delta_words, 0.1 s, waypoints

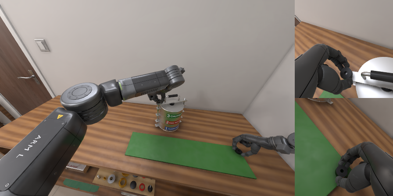R 490 525 285, -23 97 -8, -33 0 95, 23, tips 14 26 124, 24 64 126, 6 65 125, -10 40 63, -21 39 57. L 65 328 475, 17 97 17, 73 -1 -69, 23, tips 16 -27 125, 24 -64 125, 6 -65 125, -10 -42 59, -22 -41 53. Base. Head -1 29. Camera 550, 0 55 84, 100 0 0

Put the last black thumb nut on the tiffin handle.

R right 0 tipaway 0 close 15t501507499i500496499m500499500r500500498l501500499 L right 1 up 1 tipaway 0 close 14t501494499i500504499m500503499r500500500l501500499 B500500500 E499500
